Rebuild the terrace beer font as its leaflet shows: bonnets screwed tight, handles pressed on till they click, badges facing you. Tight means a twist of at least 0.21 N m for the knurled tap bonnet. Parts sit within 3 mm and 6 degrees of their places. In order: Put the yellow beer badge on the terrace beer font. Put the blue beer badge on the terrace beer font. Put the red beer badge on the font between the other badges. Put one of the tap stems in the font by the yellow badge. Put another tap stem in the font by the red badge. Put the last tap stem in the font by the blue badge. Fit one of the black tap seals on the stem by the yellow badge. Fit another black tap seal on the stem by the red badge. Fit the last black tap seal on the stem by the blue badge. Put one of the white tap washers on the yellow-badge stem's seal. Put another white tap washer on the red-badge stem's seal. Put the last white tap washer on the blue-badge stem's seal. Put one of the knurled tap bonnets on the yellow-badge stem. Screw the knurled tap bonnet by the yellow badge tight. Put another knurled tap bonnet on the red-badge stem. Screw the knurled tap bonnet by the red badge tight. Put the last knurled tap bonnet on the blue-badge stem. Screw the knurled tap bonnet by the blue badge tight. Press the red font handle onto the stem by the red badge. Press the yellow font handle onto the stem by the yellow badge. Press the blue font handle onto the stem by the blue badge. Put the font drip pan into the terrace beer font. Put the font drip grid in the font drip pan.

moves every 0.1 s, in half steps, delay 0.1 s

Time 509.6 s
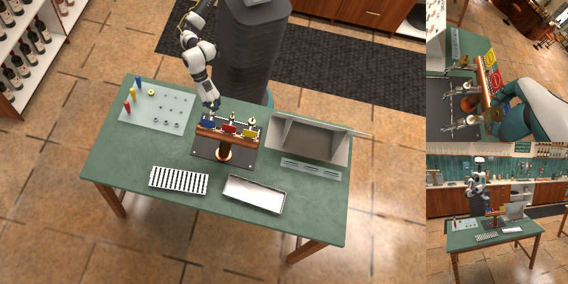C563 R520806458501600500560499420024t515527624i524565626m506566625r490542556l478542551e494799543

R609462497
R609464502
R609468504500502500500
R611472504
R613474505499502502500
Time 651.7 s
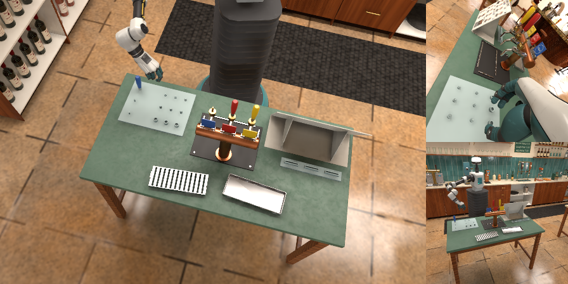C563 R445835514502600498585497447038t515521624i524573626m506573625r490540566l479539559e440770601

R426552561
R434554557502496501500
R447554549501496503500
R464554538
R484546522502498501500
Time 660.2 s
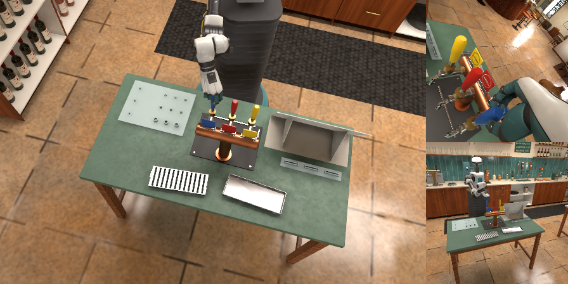C563 R518801462500600499536499407018t515529624i524562625m506563625r490543556l478542551e517801546

R501522503
R501524503
hold
R502520501
R502510501t504526491
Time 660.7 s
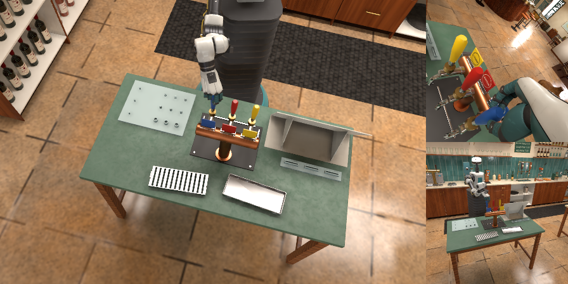C563 R518802462500600497535498407018t514529624i524562625m506562625r490543556l478542551e517802546

R501500503
R503494503
R503490503
R503490503
hold
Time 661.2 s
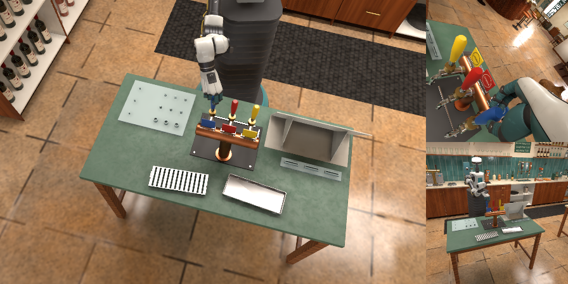C563 R518801461500600499536500407018t515529624i524562625m506562625r490543556l478542551e517801545

hold
Rt501514496i499493498m500494497
Rt500500499i500499500m500499500
Rt500498500i500502500m500502500
Rt500496500i500504500m500504500
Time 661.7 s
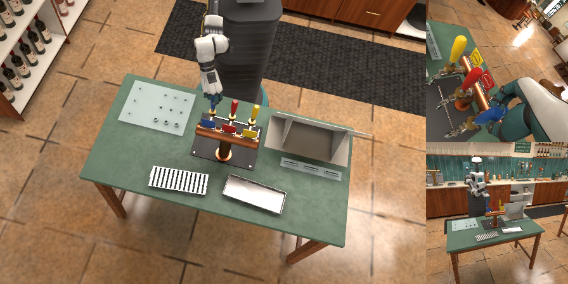C563 R518801462500600499536499407021t515527624i525563625m506563625r490543556l478542551e517801545

Rt500493500i500509500m500509500r500499502l500499501
Ri499509500m500509500r500500504l501498505
Rt500496500i499506500m500506500r500499504l501499504
Rr500497504l501498504
R501488503r500498504l500499504
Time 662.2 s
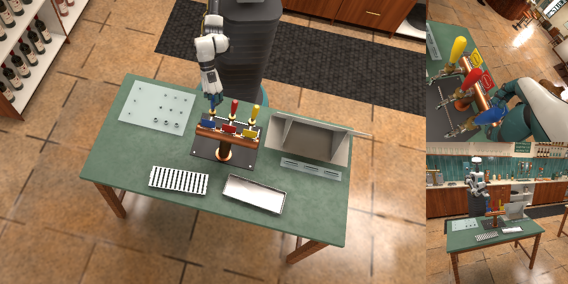C563 R518801462500600499536499407038t515520624i524573625m506573625r490542560l478540555e517801545

R503474503r500499504l500499504
R499458502r500500504l500501503
R492448504r500500502l501500502
R468452502498502499500r500500502
R434472501497502497500r500500501
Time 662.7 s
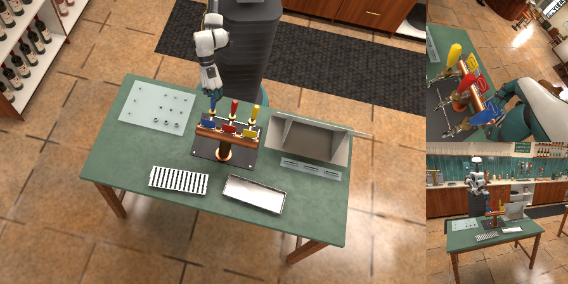C563 R515791461500600498535499406038t515520624i524573625m506573625r490540565l479539559e515795542

R409496500495502496500
R400520501494502498500
R404540503494502498500
R412548503492502497500
R416554505491502497500
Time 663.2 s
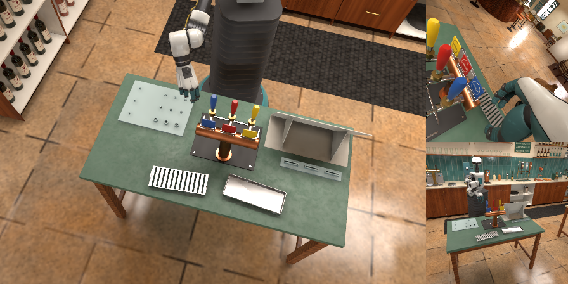C563 R490798461502600494533493406038t515520624i524573625m506573625r490540566l479539560e493797548

R418560505489502496500
R416562505487504495500
R418562505484504497500
R422560505484504497500
R430554506487504495500
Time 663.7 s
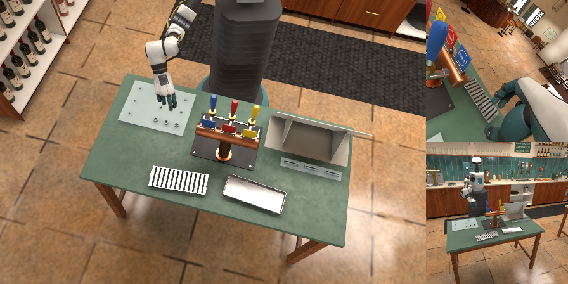C563 R468815461506598482530481407038t515520624i524573625m506573625r490540566l479539560e476802563

R446542504489504496500
R463526504
R480512504496502501500
hold
hold
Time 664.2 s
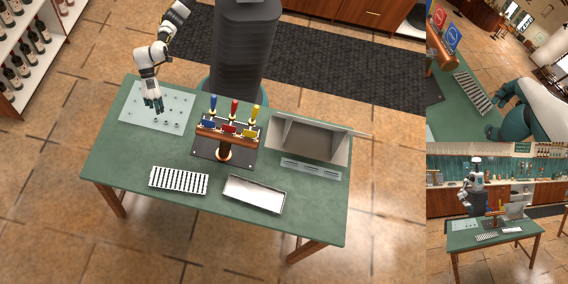C563 R459822461507597476528475407038t515520624i524573625m506573625r490540566l479539560e470802568

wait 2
Rt500500501i500502501
Rt500493502i500510502m500505501r500499505l500500501
Rt500481502i499521502m500516502r499501525l501498514
Rt500473500i498525500m499524502r497527550l499510538
Rt500475497i497523497m498524500r497559550l494542547
